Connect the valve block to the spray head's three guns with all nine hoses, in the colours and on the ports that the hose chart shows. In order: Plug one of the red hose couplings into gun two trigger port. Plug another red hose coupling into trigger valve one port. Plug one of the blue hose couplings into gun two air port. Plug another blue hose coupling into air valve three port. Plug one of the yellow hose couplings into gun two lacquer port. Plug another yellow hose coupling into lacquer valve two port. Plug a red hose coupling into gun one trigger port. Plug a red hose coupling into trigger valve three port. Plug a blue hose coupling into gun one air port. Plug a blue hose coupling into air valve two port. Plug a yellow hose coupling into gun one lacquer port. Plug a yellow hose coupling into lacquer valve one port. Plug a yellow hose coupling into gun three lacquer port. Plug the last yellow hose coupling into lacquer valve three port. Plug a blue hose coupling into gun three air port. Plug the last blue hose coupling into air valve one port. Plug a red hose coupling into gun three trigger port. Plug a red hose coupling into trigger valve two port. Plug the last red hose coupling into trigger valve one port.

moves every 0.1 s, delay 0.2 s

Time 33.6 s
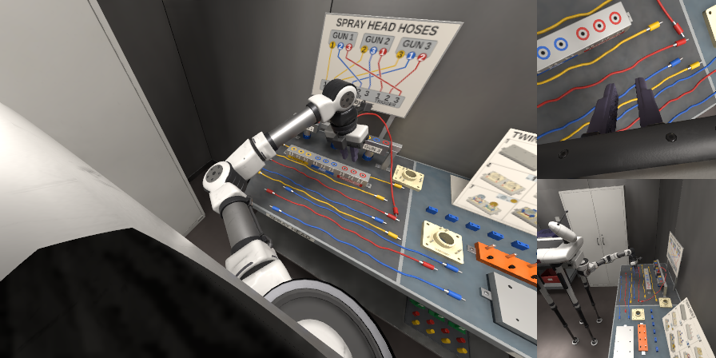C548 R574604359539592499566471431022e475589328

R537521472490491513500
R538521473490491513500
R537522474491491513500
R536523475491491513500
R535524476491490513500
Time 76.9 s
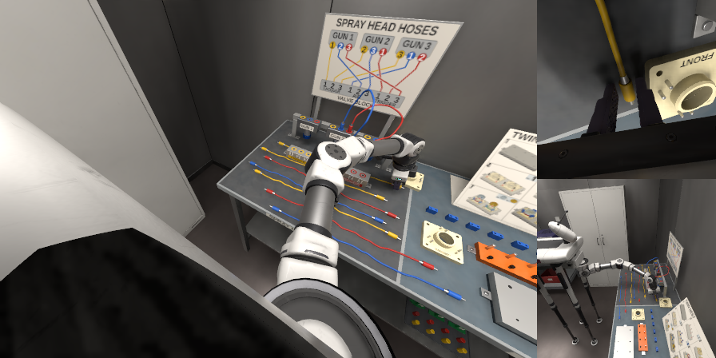C548 R637648370535594502552479583023e536578331

hold
hold
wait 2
R501488499501500500500
R502474498502502500500
R500462495504506501500
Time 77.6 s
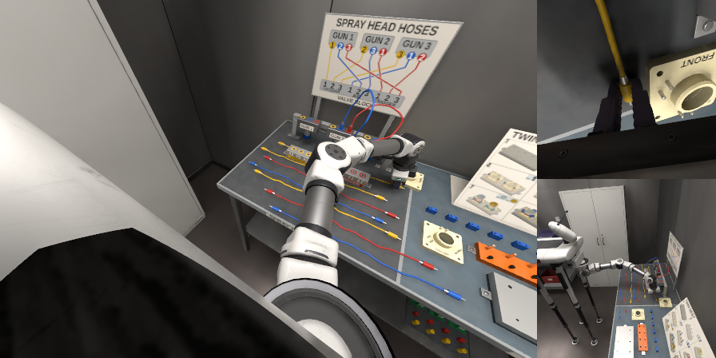C548 R637648370535594502552479583014e536578331

R498458491507510501500
R496461489510513502500
R495467489511515502500
R496470489511516502500
R495470490510516502500
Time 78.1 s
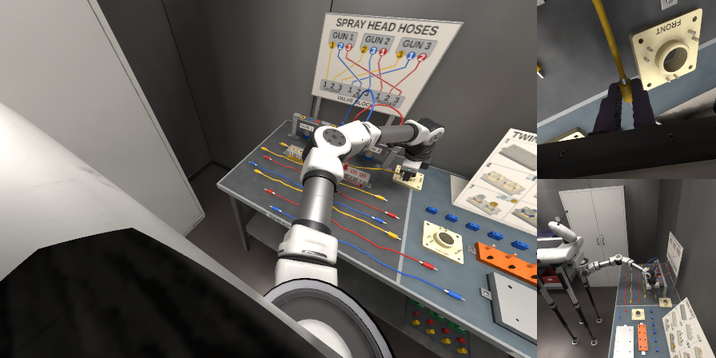C548 R636630367534594508562472573014e532566331

R496470490510515502500
R496471490511515502500
R496471490511516502500
R495471490511516502500
R496471490511515502500
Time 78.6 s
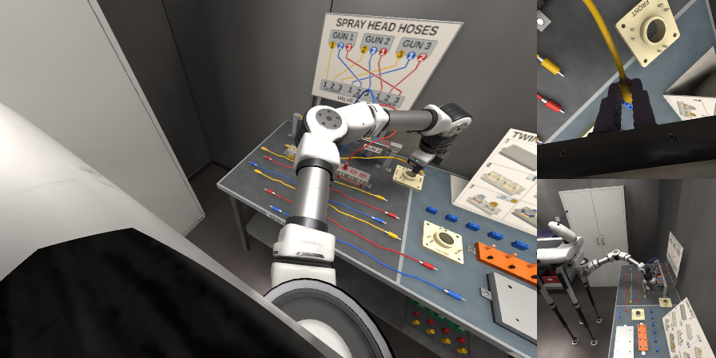C548 R634614361534592517581462545014e526555330

R496472490511515502500e489490498
R496472491511515502500e488498501
R496473491511515501500e488501502
R495472491511515501500e488501502
R494472491511515501500e488497500
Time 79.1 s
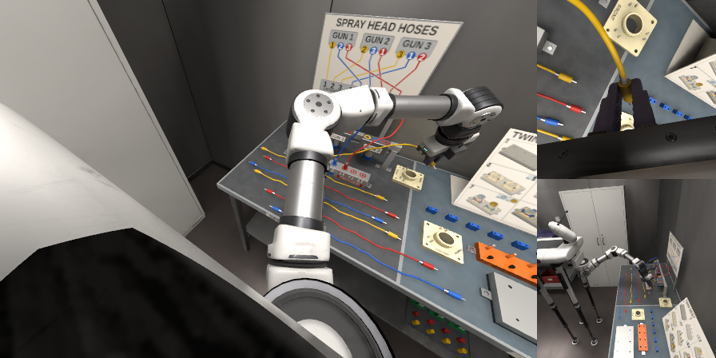C548 R632599356537589526590459511014e520548329

R494472492511515501500e488501501
R494472492511516501500e488501501
R493473493511516501500e486497500
R492473492512515501500e485494498
R492473492512515500500e486503501
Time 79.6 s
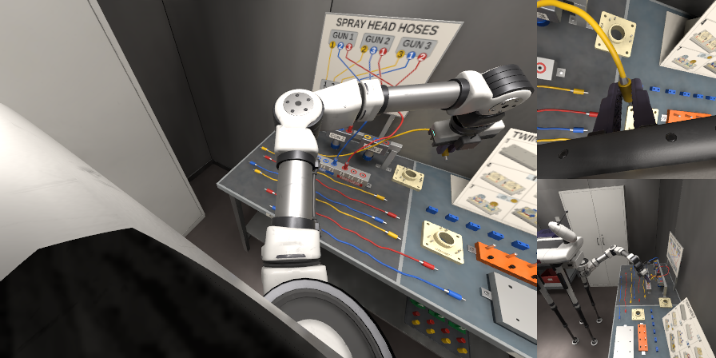C548 R629583351544584532589462477014e513547329

R492474493511515500500e486506502
R491475495511515500500e484503501
R490475495512515499500e482497498
R489475495512515499500e480498498
R489475495511515499500
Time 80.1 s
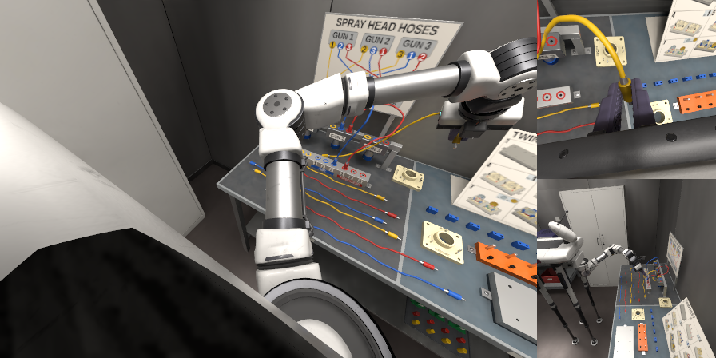C548 R624569347554576536578471445014e505548329

R488477497511515498500
R488478497511515498500
R487478497511515498500
R486479497511516498500
R485480499511516498500
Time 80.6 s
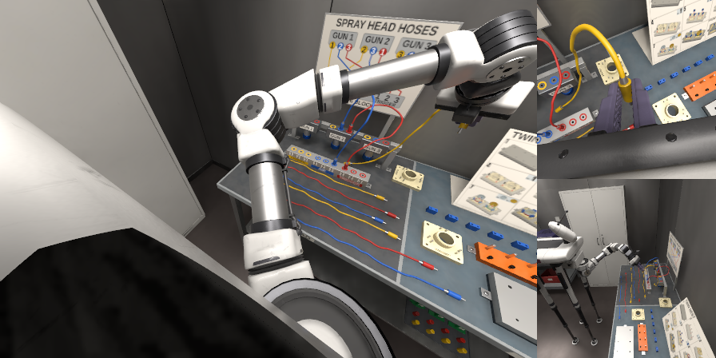C548 R618556345566567535559484421014e494548328

R485481499511515497500
R484481499511515497500e480512498
R482482500511515497500e478510496
R478482500511516497500
R474483499511516497500
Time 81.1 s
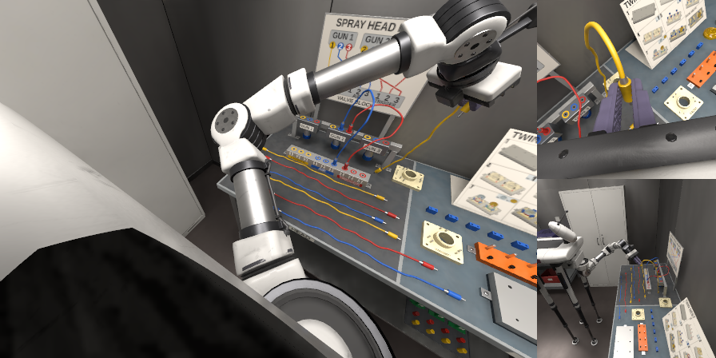C548 R609545344577557528534500406014e484554328

R469483499511515498500
R463483500511515498500
R455484500511514498500
R450487500510512499500
R450492501507509500500
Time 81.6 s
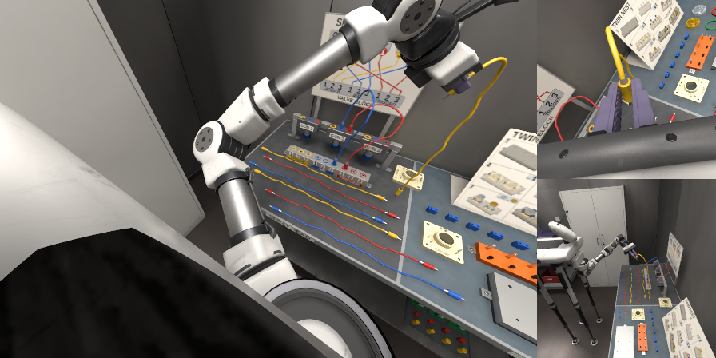C548 R594536344586549516507520402014e473563326

R453495501505506501500
R463498501503503501500
R474499501501501501500
R487501501
hold
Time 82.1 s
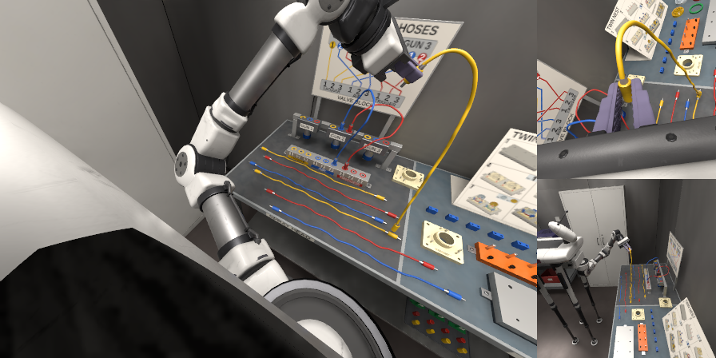C548 R569531344588546509493533406014e461572321

hold
hold
hold
hold
hold
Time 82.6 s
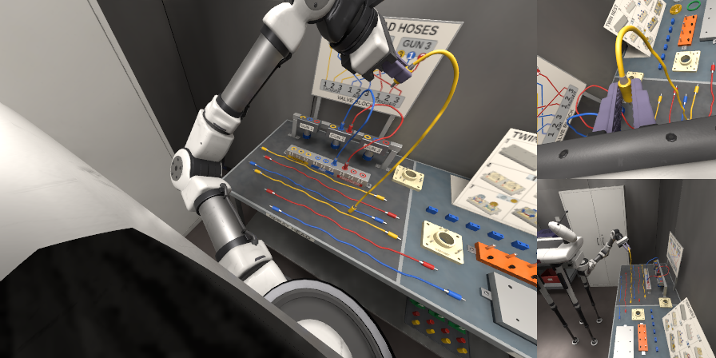C548 R566532345588547509492532406014e459573320

hold
R488500500501500500500
R474501501501500501500
R461502502
R454504503500499502500
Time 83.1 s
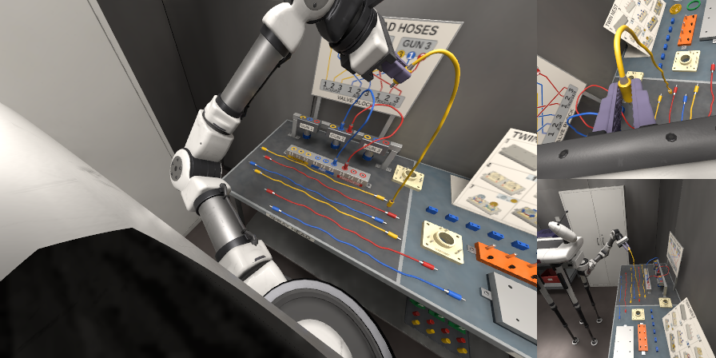C548 R564532345588547509492533406014e458573319

R450507506500498502500
R450511510499497502500
R454517516498496501500
R460523523498496500500
R471528530497495499500
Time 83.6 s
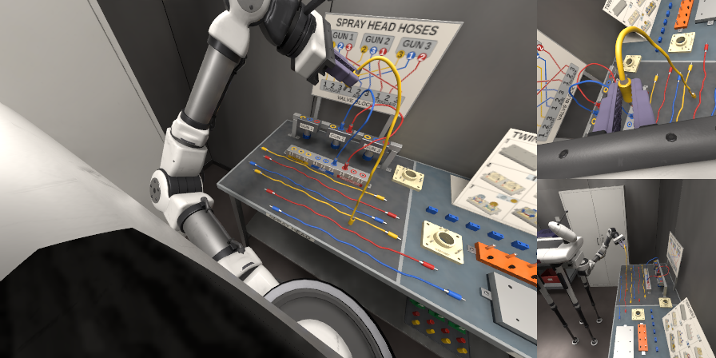C548 R540535347586550512494533406014e447580311

R482532536496495498500
R493533539495495496500
R502534540495495496500
R510534539496495496500
R514532538496495495500
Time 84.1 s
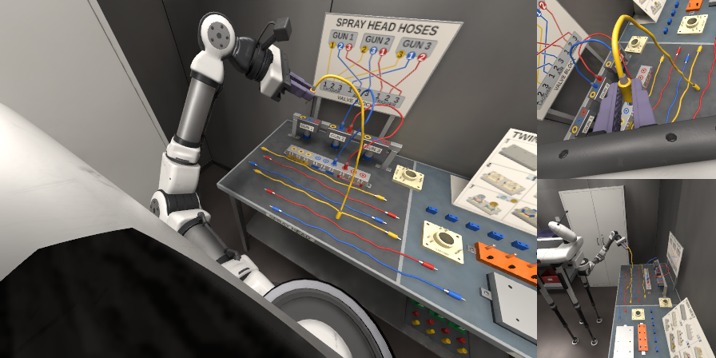C548 R526550364587547516503526404014e445593307

R518531538496495495500
R520531538496496495500
R522531537496496494500
R522530537496496494500
R522530537496496495500
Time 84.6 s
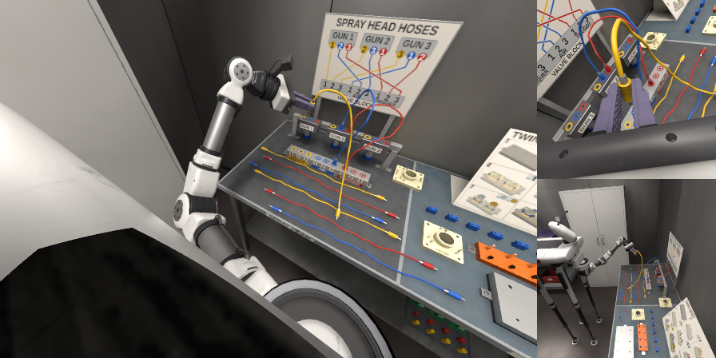C548 R534567385589541519513518402014e453602311

R522530538496496495500
R523530537496495494500
R523529537496495494500
R523529537496496495500
R524528536496496495500
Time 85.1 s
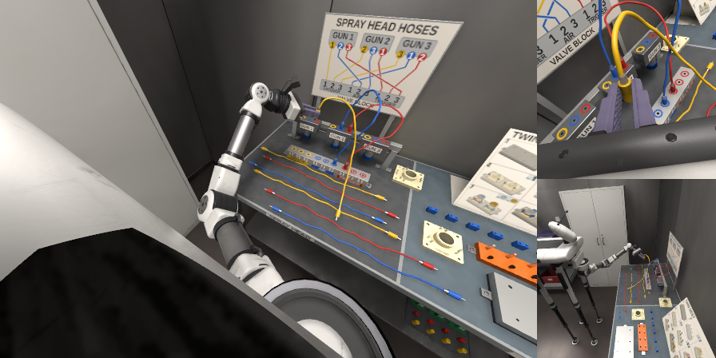C548 R546584405591534522521508402014e465608318

R527524531497496496500
R530519525498497497500
R533512519
R534507514
R530504510
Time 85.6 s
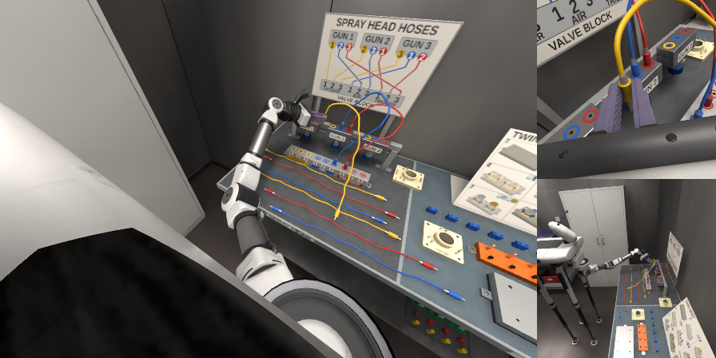C548 R562599423593528525527500404014e484608326

R522502507
R512501503
R504500501
hold
hold
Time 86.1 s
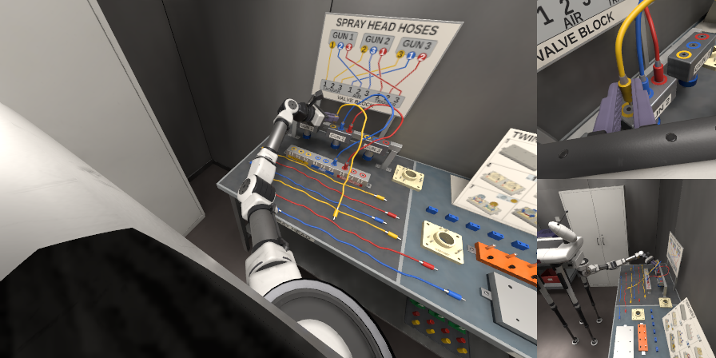C548 R573601427592528526527500404014e491606328

hold
hold
R499505503
R499510505
R500511504
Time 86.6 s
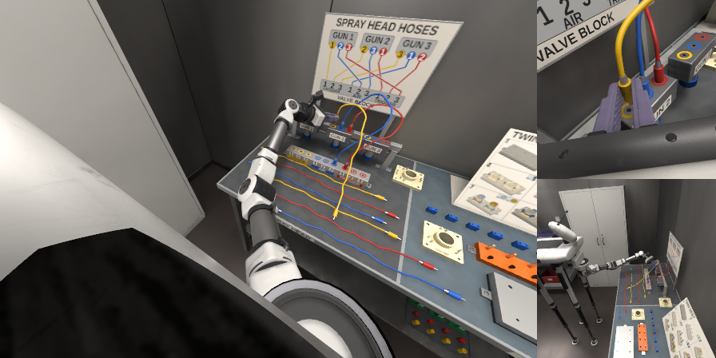C548 R573601427592528526527500404014e491606328

R500509502
R500507501
R500507500
hold
hold
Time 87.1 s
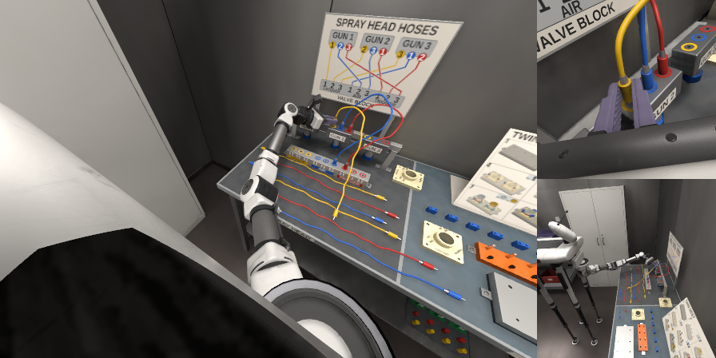C548 R573605429593527526527500404014e493607329

R500505500499500501500
hold
hold
R500506500
R500508500
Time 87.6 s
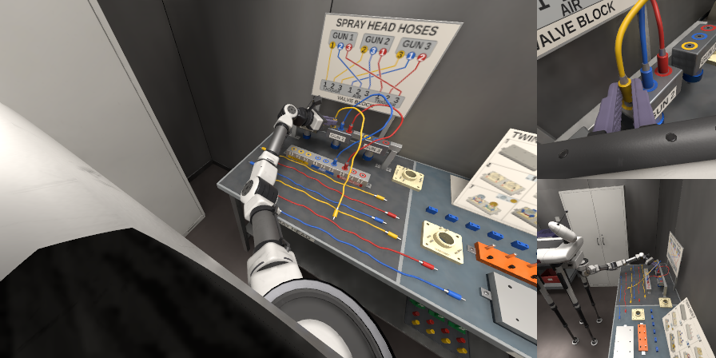C548 R573606429593527526527500404014e493608328

R500511501
R500514501
R500516501
R501518501
hold
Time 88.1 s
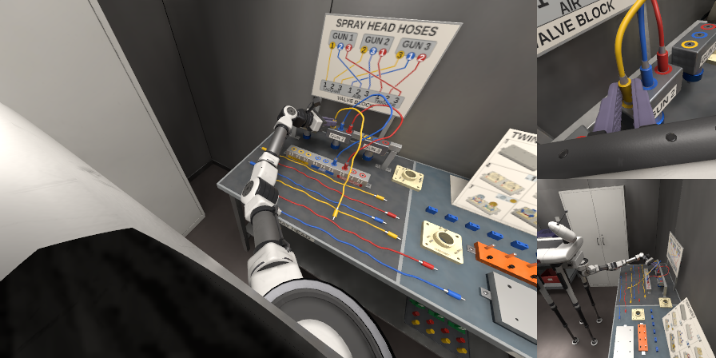C548 R573607429593525526527500404014e493608329

hold
R500505501
R500498501
R500496501
hold
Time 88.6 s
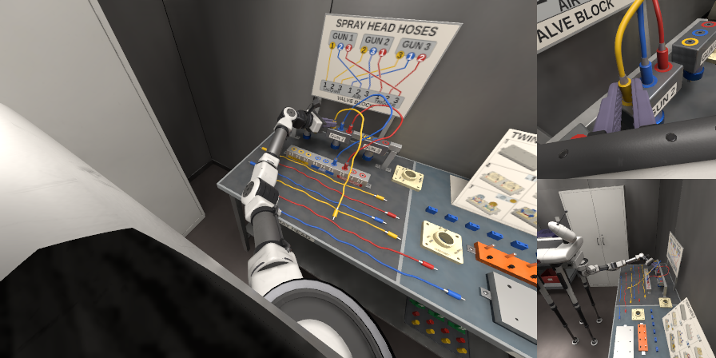C548 R573608429593526526527500404014e493609328

R500496500
hold
hold
R500498500
R500500500501500499510
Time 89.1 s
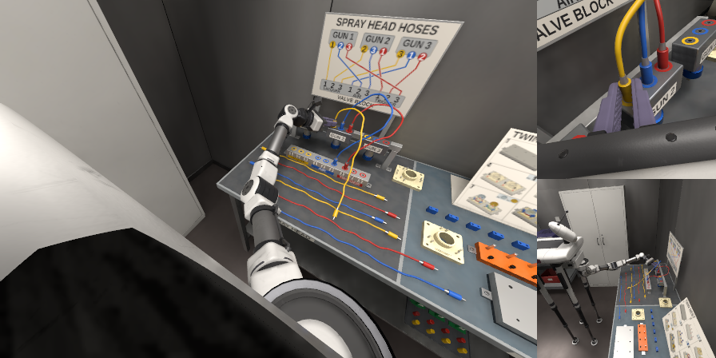C548 R573608428592529526527499404014e493607328

R500500500500500499509
hold
hold
R500501500
hold
R498501500
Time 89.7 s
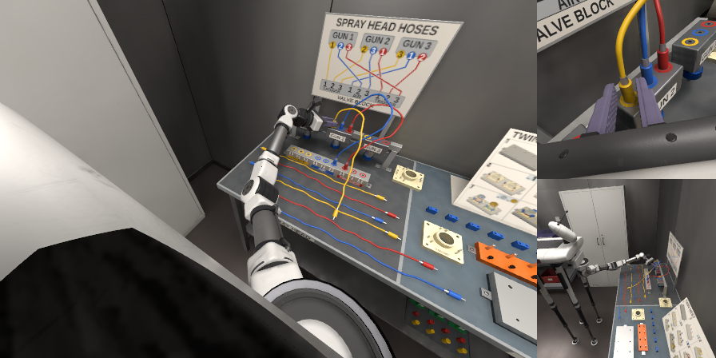C548 R573608429593528526527499404023e493607328

R488498497
R477494493
R465491488499499501500
R460489482497499503500
R464488476493498508500
